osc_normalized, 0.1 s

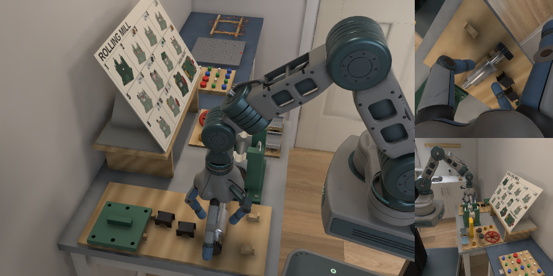R 390 251 64, 0 0 -100, 98 19 0, 54, tips 0 -36 158, 124 0 138, 0 37 157, -125 0 137. Base. Camera 156 875 849, 30 -71 -63, -92 -39 0

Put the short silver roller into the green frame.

[-0.004, -0.003, -0.042, 0.000, 0.000, 0.000, 0.33, 0.000, 0.000, 0.000, -0.001, 0.000, 0.010, 0.000, 0.000, 0.000, 0.000, 0.000, 0.000, 0.000, 0.000, 0.000]
